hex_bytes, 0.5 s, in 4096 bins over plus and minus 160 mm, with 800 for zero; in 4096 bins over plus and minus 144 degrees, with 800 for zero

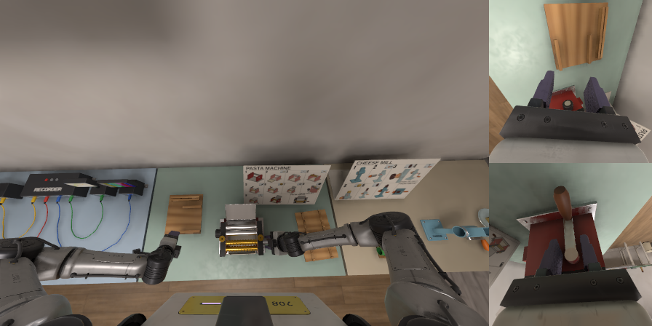R 122 892 -71, -45 89 -2, 3 -1 -100, 33. L -307 771 -57, -14 92 36, 24 -32 91, 52. Base. Head 0 69. Camera 1876, 0 93 36, 100 0 0

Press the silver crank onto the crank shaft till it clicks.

7F8800806800800800FCA800800800800800800719800800800800800
